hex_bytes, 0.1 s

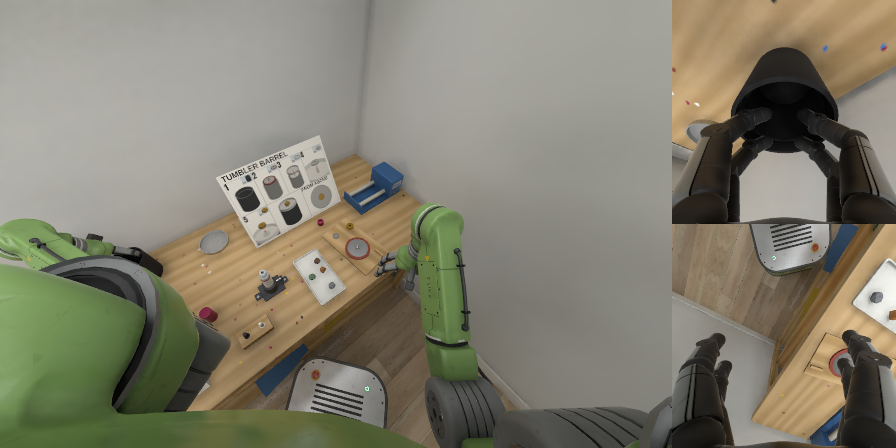R 197 604 260, 0 100 0, -92 0 39, 126, tips 18 -74 147, 18 74 147, -18 74 147, -18 -74 147. L -690 664 349, 2 95 31, -100 0 9, 28, tips 18 22 147, 18 -22 147, -18 -22 147, -18 22 147. Base. Camera 773, 0 80 60, 100 0 0

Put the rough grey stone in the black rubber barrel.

8008008008008008000008008008008008008008008008008008008007D87FF78C800800800C457FE8128008008008008008008008008147FF800800800
